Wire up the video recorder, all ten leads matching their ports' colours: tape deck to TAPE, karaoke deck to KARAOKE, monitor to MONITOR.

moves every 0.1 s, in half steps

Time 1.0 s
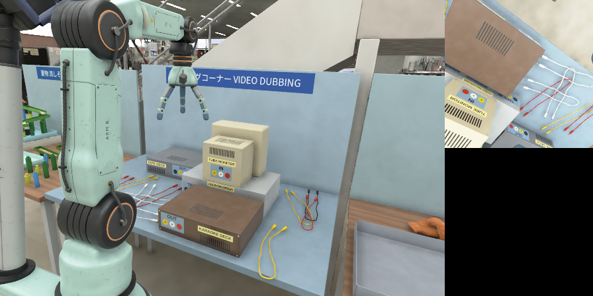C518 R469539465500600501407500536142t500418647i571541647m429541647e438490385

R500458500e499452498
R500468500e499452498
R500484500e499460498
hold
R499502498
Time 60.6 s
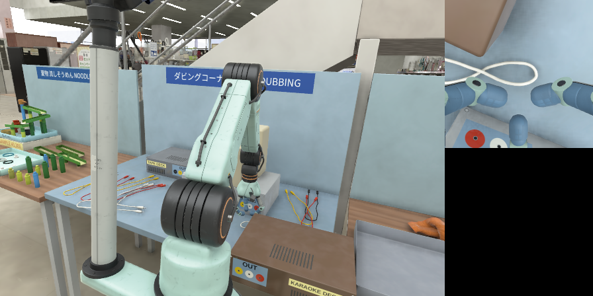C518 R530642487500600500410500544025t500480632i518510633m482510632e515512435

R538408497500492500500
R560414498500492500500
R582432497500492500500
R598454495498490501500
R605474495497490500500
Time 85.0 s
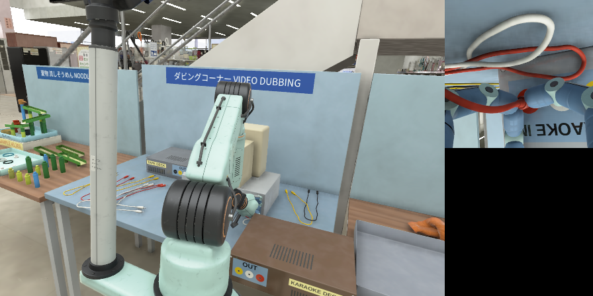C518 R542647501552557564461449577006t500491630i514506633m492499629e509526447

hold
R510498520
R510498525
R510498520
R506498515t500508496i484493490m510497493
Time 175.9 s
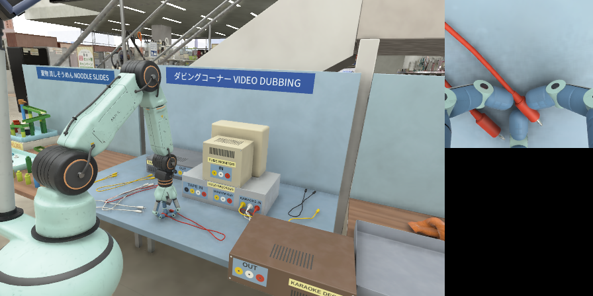C518 R445658502500600500401500517013t500486633i514508633m488507633e433513480

R499504498t500505500
Rt500501499i498498499m502499499
Rt500503497i493496496m507496496
Rt500505495i489493493m511493493
Rt500507495i488493492m512494492
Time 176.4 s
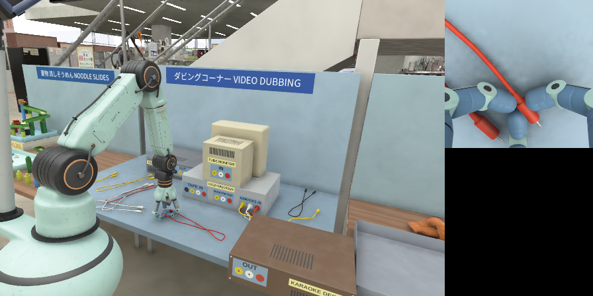C518 R445659502500600500401500517008t500489631i513508631m490504631e433513480

Ri489493493
hold
Rm510496494
hold
hold
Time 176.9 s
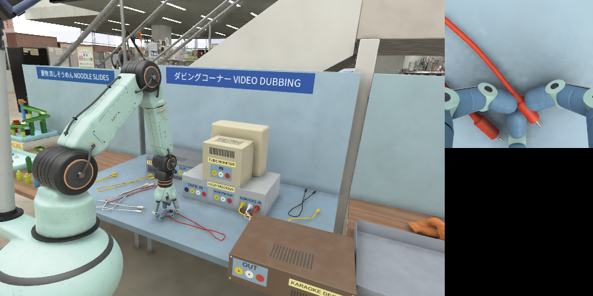C518 R445659502500600500401500517007t500490631i513507631m491503631e433513480

R501492502
R501480502
R503462500502504499500
R506448498508512497500
R519436496515528494500i488494493
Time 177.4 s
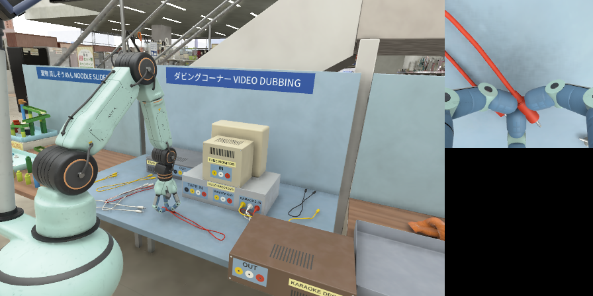C518 R446649502502600504403501523007t500490631i513507631m491503631e430507475

R535432497521544492500
R554446495523556491500
R566466496523562491500
R574484496521564492500
R578494495520564490500i489493493m510498494
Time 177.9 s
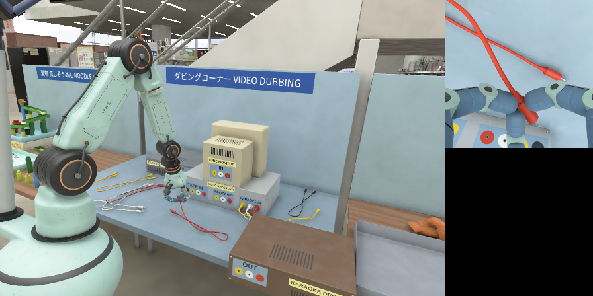C518 R463639501517597520430498571006t500490631i512508632m491502630e430499463

R580500494520564490500
R577502493520564490500
R577504493522562489500i489492492m510499494
R581504495523562488500
R584504496523562488500
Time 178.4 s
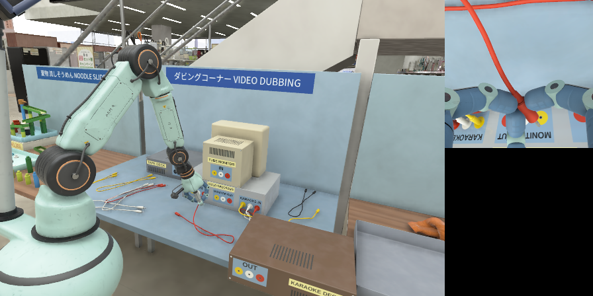C518 R483639501536590523475485596006t500490631i513507632m491502631e437502464

R583508499522560486500
R575520505519550489500
R562534514516540491500
R542540524510528493500
R523540528506516495500
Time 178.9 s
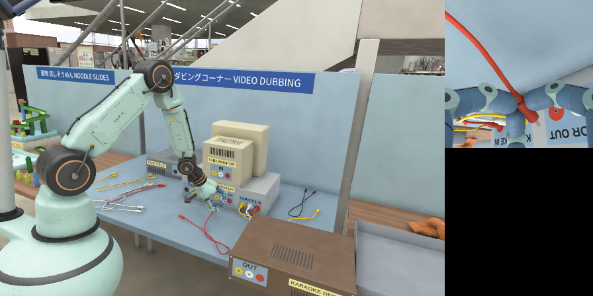C518 R503646504553583518516470594006t500490631i513507632m491502631e445513470

R511530522503506498500
R506518515
R503510508
hold
hold
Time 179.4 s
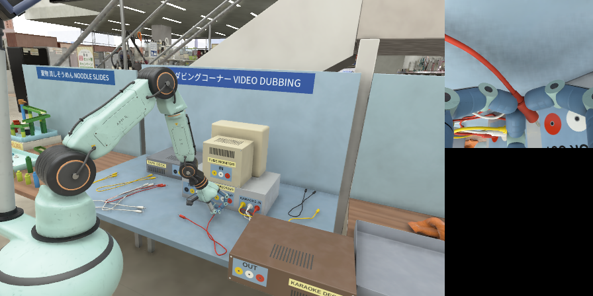C518 R504650507554582518518469593006t500490631i513507632m491502631e447518474

hold
R509502509502498499500
R516504518500496497500
R520504520499496498500
R519504519499496498500i489492492m510500494
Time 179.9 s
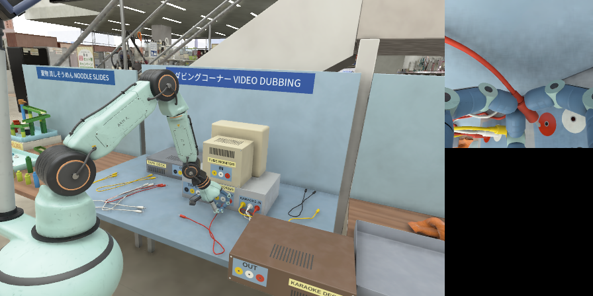C518 R507650510554582519515468594006t500490631i513507632m491502631e448520475

R519504519500496497500
R519504519502496499500
R519504519500496500500
R519504516500498500500
R513500511
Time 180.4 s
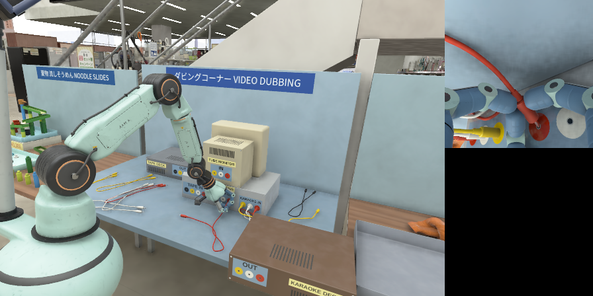C518 R512652514554581520512468594006t500489631i513506632m492501630e451523476

hold
Rt500507496m509502495
hold
hold
R504496505507502500500
R502492506514500499500
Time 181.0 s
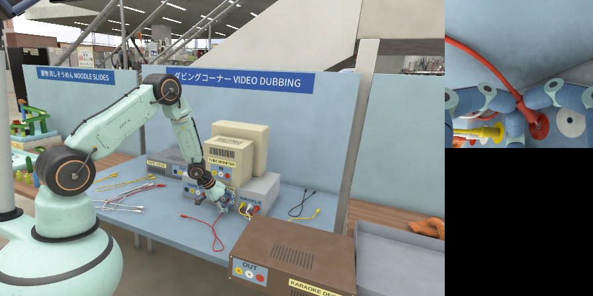C518 R512652514554581522513466593006t500489631i514506632m492501630e451523475

R502488503516490495500
R504486502521480492500
R505486504525472490500
R504484505528468487500i487495493m509498494
R505484506531466488500
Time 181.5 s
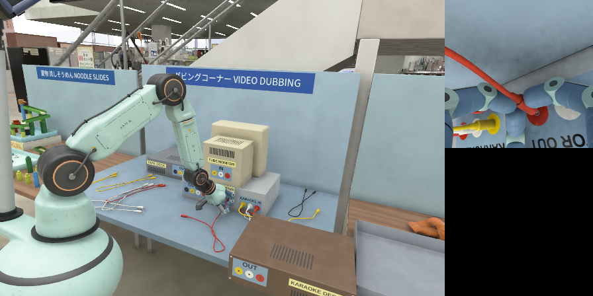C518 R512649514554570546493449586007t500489630i515505632m492501631e456523470

R506484508531466488500
R506486508523472491500
R503494508512486496500
Ri485494490
hold
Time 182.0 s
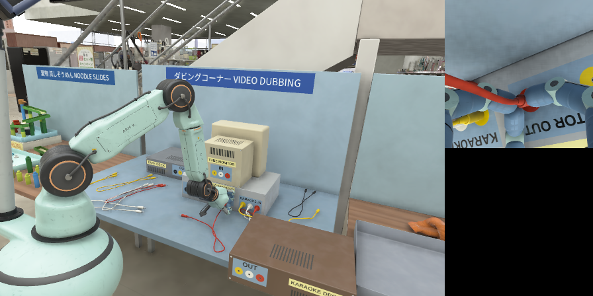C518 R512647515547559566475438574007t500489630i515506634m492500630e463526465

hold
R505496506t500510494i482491485m513498490
R508496507t500511493i481490484m514497489
R508496511
R511496515
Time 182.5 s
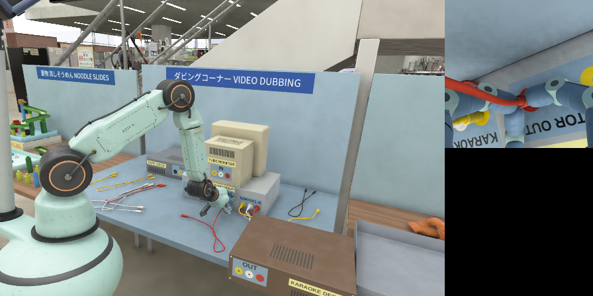C518 R513647515547559566475438574006t500490630i515506633m493499630e463527465

R511496519
R511498519
hold
Rt500511494m513499491
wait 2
R513496521503500498500
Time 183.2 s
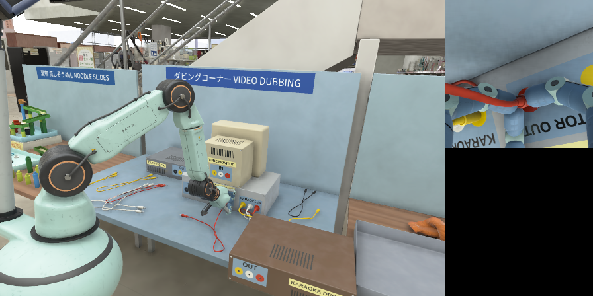C518 R513647516547559566475438574007t500490630i515506633m493499630e463527465

R513496525504500499500
R511496519i480492486m513497490
R509496513t500509495i484494490m510498492
R506496508t500503499i494498498m504499498
R504496505t500499500i500501500m499501500
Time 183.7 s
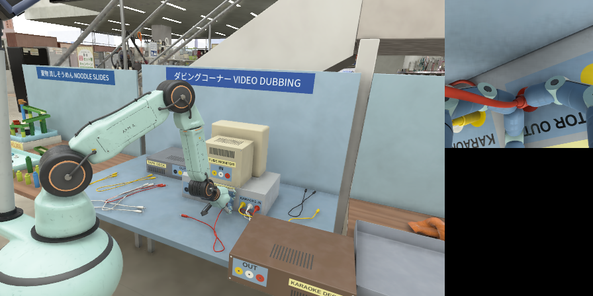C518 R513647516546558567474437573007t500489630i516505632m493499629e463527465

R502496503502502499500t500497500i502502500m497502500
R500498500t500495500i504503500m495502500
R499494496t500492502i504505500m491507502
R499486491498502501500t500491503i503505500m492508503
R503470488493510510500t500496502i499502500m494507502
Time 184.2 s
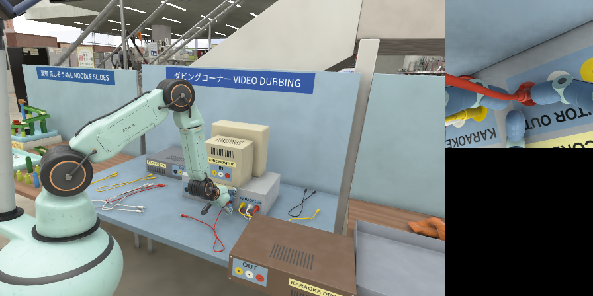C518 R514645515547558566475437573023t500480632i521510633m485505631e463525464

R505458486484520522500i497500500m497504501
R499450488476530532500m499503501
R490450490473536537500
R489458491472538533500
R490468493476534525500
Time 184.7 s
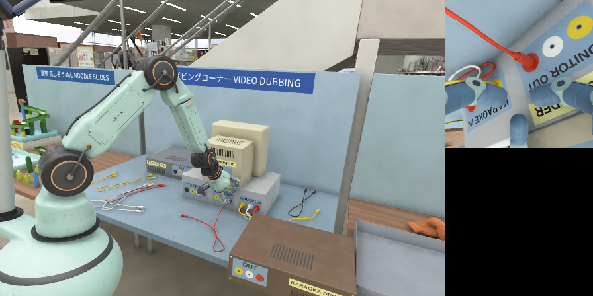C518 R513634511543581540512451586025t500479632i518510633m483510633e449509461

R493482498485520516500
hold
R502498499498502501500
hold
R496500501
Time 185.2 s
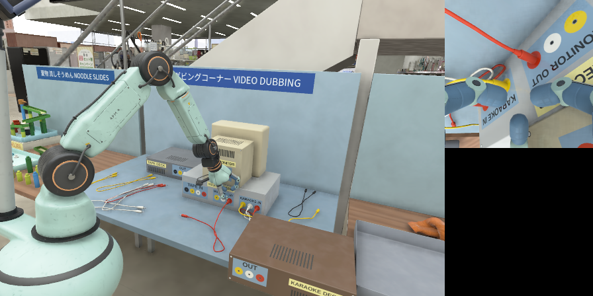C518 R512631510541586530524458588024t500479632i518510633m483510633e446507462

R475502503506496501500
R448504506505494504500
R417504511488492511500
R391506517473490517500
R378506520477488517500
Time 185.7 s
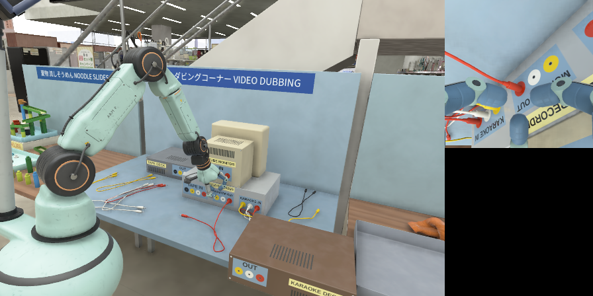C518 R495632512533591526522466592024t500479632i518510633m483510633e439503463

R376506516488486514500
R376506514494486512500
R375508515495484511500
R376508516493484510500
R376508516491482511500
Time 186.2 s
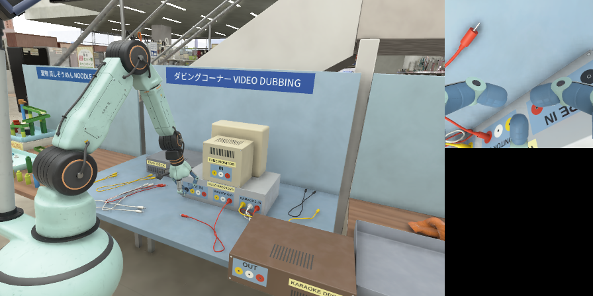C518 R462634516520595522512476596024t500479632i518510633m483510633e427499466

R377508515491482511500
R376508516490482510500
R375508515490480510500
R376506516490480510500
R376506516489480508500
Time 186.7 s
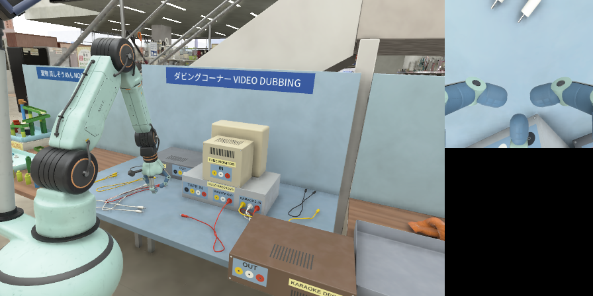C518 R429635520509598515497485599024t500479632i518510633m483510633e414498470

R379508517489478505500
R379508517490478507500
R377506515492478506500
R380504516494478505500
R377506515494478505500
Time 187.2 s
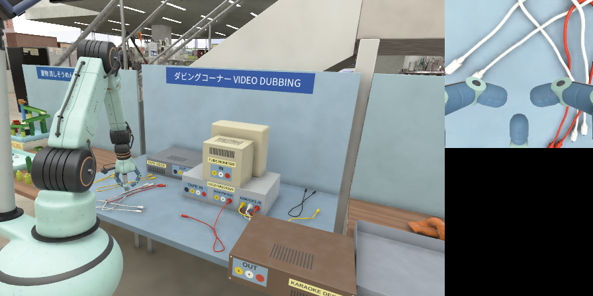C518 R395637524503600508477493597024t500479632i518510633m483510633e399500476

R379508514494480505500
R380508516495480504500
R379510517497480502500
R377516515498480504500
R379522514498482504500
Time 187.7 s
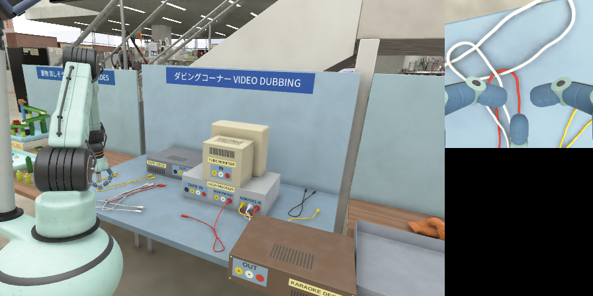C518 R366639527501600504461497592024t500479632i518510633m483510633e383506481

R389530514497484502500
R428542510496490501500
R465548503496496501500
R490530503
R498510501
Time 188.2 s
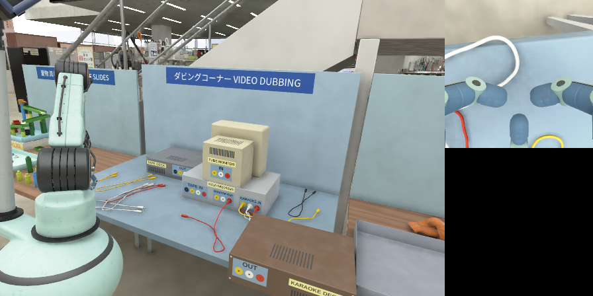C518 R345649530500600500452500588024t500479632i518510633m483510633e372516487

R500500500500500500500
hold
hold
R496518488
R491536477
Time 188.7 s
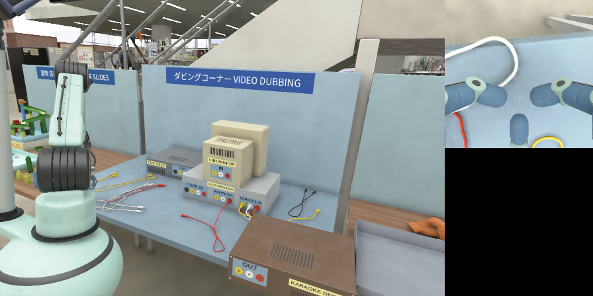C518 R345650529500600500452500588024t500479632i518510633m483510633e371517487

R493538483
R498530494
R500524500498500501500
R500516500
hold
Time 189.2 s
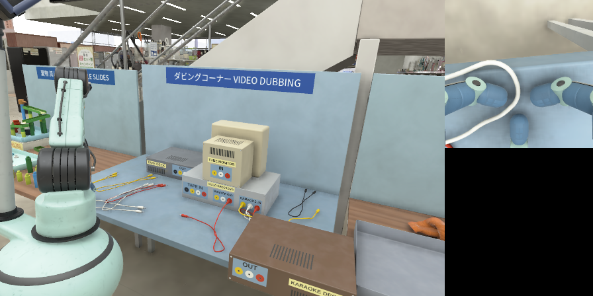C518 R344658526500600500452500588024t500479632i518510633m483510632e369521490

Rm499500500
Rt500505500i496498500m504497500
hold
Ri496498500
Rt500504500i496498500m504498500
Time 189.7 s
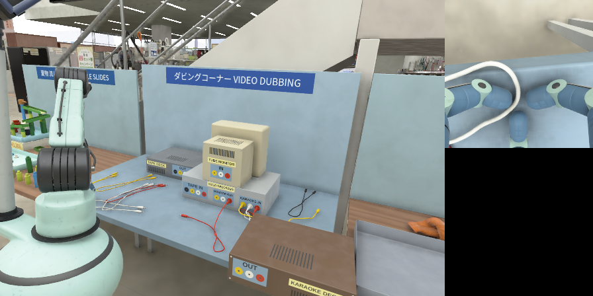C518 R344658526500600500452500588015t500484632i514508632m487507632e369521490

R500502500i496498500m504498500
Rt500504500i496498500
Rt500504500i496498500m504498500
Rt500504501i496498501m504498501
Rt500504501i496498501
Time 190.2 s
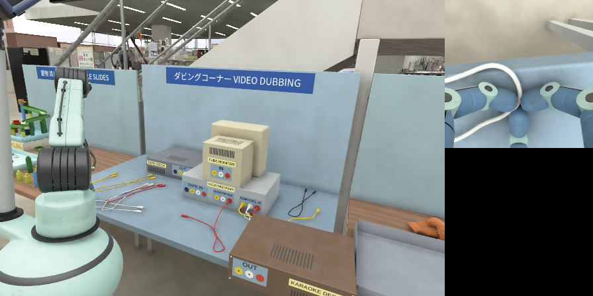C518 R344658526500600500452500588004t500490633i509505633m491505633e369521490

Rt500505500i496497500m504498500
Rt500506499i495497499m505497499
Rt500502498i498498498m502499498
Rt500504497i494496496m506497496
Rt500507495i491494493m509495493
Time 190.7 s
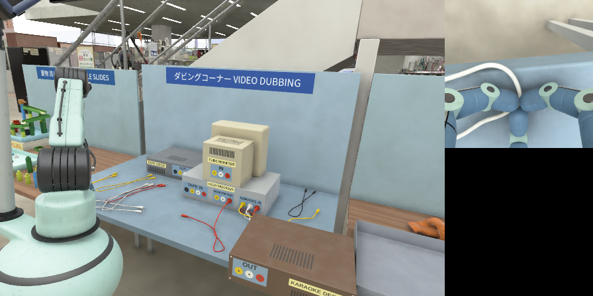C518 R344658526500600500452500588003t500491633i508505634m491505633e369521490

Rt500508495i489494493m511494493
hold
hold
R506490501
R510474500
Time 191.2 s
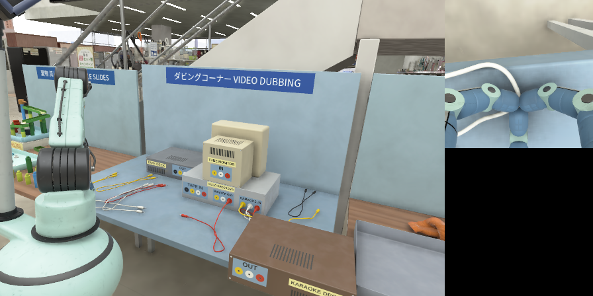C518 R344656527500600500452500588001t500492633i507504634m492505633e369521490

R513452501i490494492
R518434501
R524418502
R528408502
R534402502
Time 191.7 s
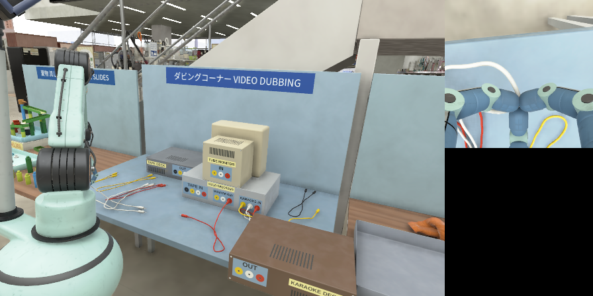C518 R351636527499600500452500588001t500492633i507504634m492504633e377508481

R536402501
R537406500
R537408500
R537410500
R536414498
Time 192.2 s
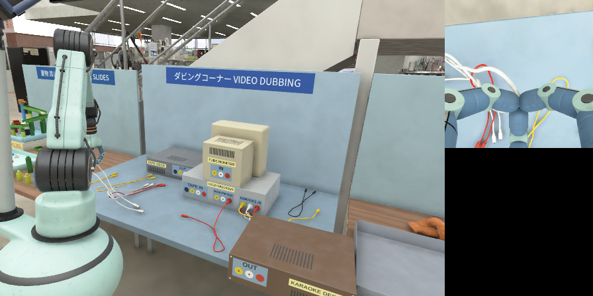C518 R361610527499600500452500588001t500492633i507504634m492504633e387494466

R535420497
R532424496
R532430496
R529436496
R526440496
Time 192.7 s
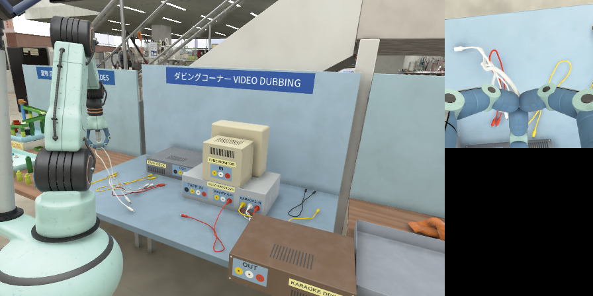C518 R370591525499600500452500588001t500492633i507504634m492504633e393487454

R526442496
R526444496
R526446496
R525446497
R523444498
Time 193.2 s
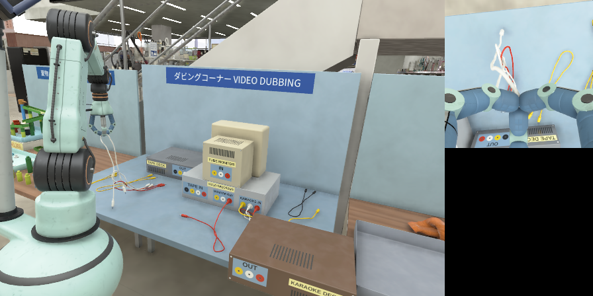C518 R376577524499600500452500588001t500492633i507504634m492504633e397484446

R520444500
R516444501
R514440502
R514440502
R511446502
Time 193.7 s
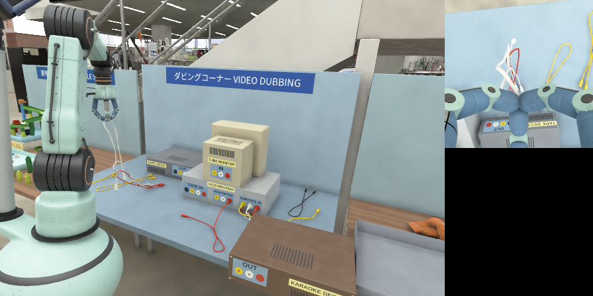C518 R381559524499600500452500588001t500492633i507504634m492504633e399483441

R507454502
R505466504
R504476502
R503488500
hold
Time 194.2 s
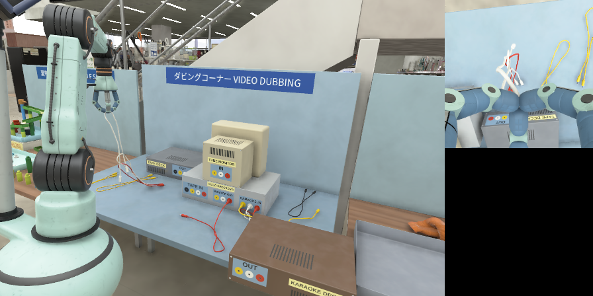C518 R382552525500600500452500588001t500492633i507504634m492504633e399482441

R500500500
hold
hold
hold
hold
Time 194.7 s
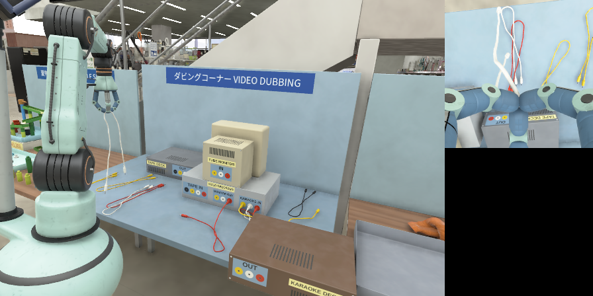C518 R382552525500600500452500588001t500492633i507504634m492504633e399482441

hold
hold
hold
hold
hold
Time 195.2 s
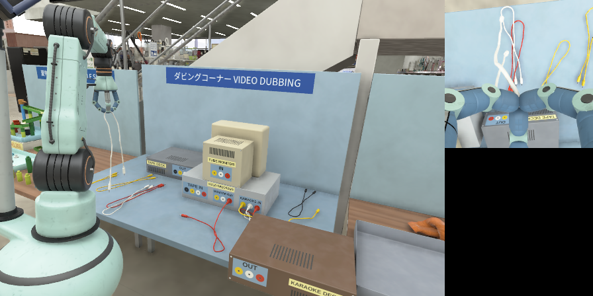C518 R382552525500600500452500588001t500492633i507504634m492504633e399482441

hold
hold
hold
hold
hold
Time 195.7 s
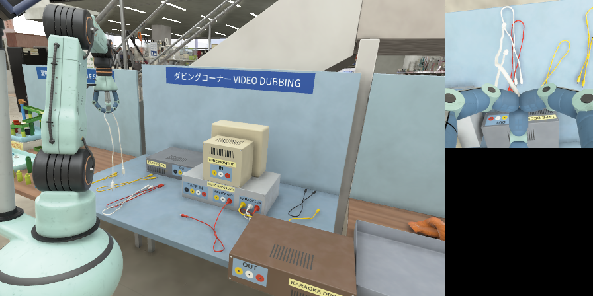C518 R382552525500600500452500588001t500492633i507504634m492504633e399482441

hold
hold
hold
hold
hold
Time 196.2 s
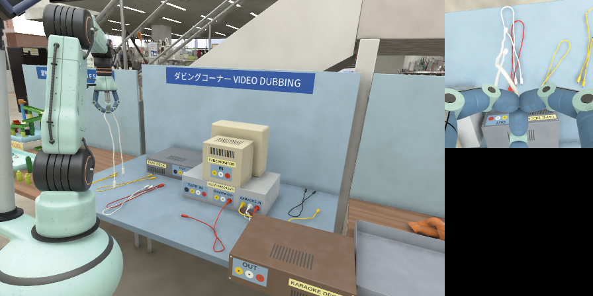C518 R382552525500600500452500588001t500492633i507504634m492504633e399482441

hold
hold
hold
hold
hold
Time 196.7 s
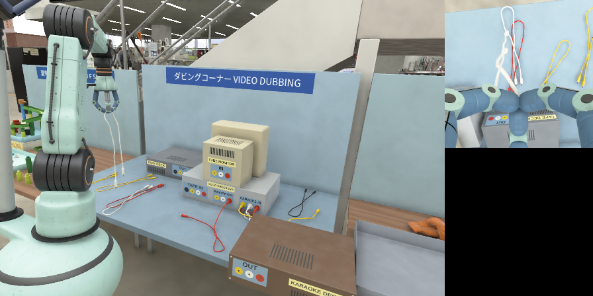C518 R382552525500600500452500588001t500492633i507504634m492504633e399482441

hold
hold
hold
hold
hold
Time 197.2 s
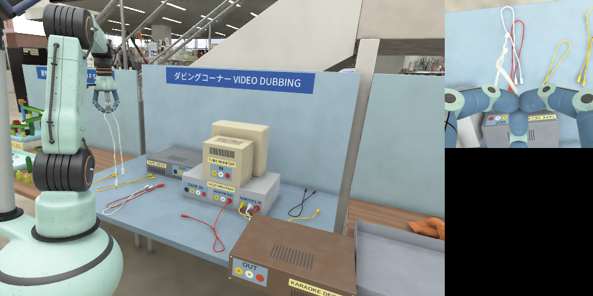C518 R382552525500600500452500588001t500492633i507504634m492504633e399482441

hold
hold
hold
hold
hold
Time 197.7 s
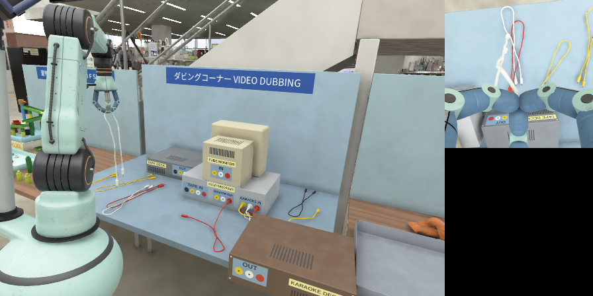C518 R382552525500600500452500588001t500492633i507504634m492504633e399482441

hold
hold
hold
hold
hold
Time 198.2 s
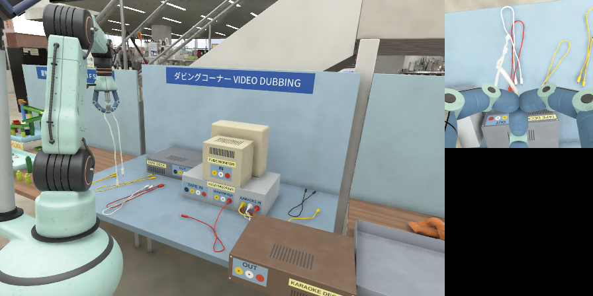C518 R382552525500600500452500588001t500492633i507504634m492504633e399482441

R507500500
R514502499502502499500
R524504500502504499500
R533506498500504500500
R542508499500506500500
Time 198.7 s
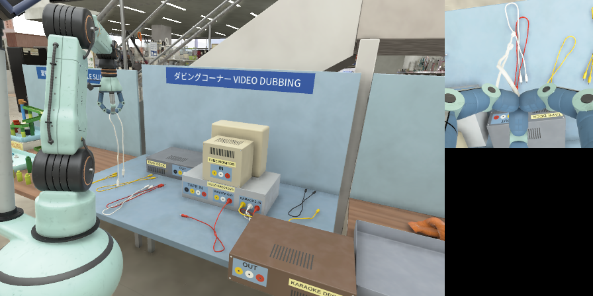C518 R388554525500600500455500589001t500492633i507504634m492504633e400482440

R549510499499506498500
R556514499499508498500
R562520497500508500500
R568526498502508499500
R570532498502508499500
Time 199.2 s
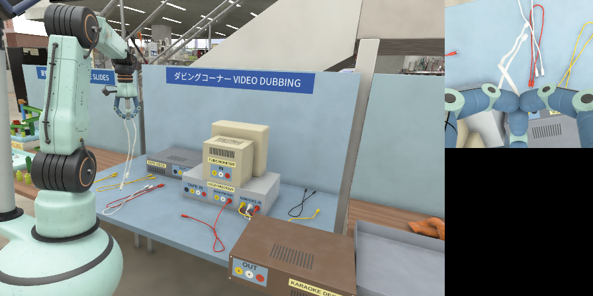C518 R405559524500600500461500592001t500492633i507504634m492504633e402482439

R565540494499508498500
R561544492499508498500
R557552490502506499500
R552556487502504499500
R547560483499504498500
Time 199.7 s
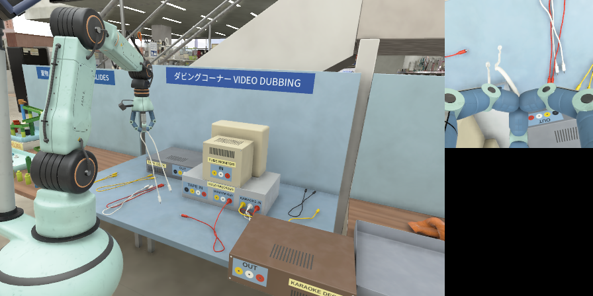C518 R421573522500600500467500594001t500492633i507504634m492504633e405483441

R543566481
R540570476500502500500
R538572470
R538572464
R539574462
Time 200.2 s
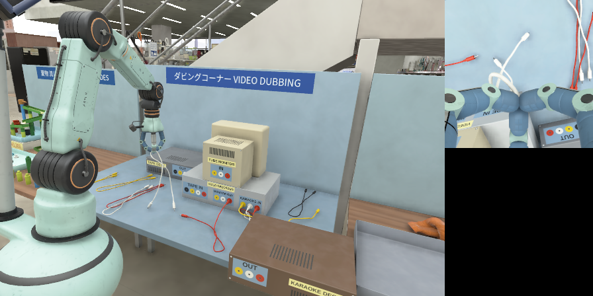C518 R432592514500600500468500595001t500492633i507504634m492504633e408484444

R540574461
R540574461
R543576457
R543576454
R543574454
